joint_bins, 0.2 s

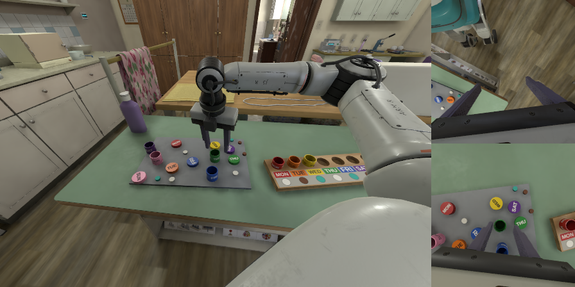R joints 105 48 -97 106 -90 95 107, 475 -254 1019, 13 -15 -98, -77 -64 0, 59. L joints 130 55 -96 104 120 -110 54, 380 269 1183, 0 0 -100, 0 100 0, 128. Torso joints 384. Head -32 40. Camera 143 -44 1363, 65 -40 -64, -52 -85 0

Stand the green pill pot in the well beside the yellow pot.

125 122 127 123 127 127 128 118 128 128 128 128 128 128 128 255 128 128 128
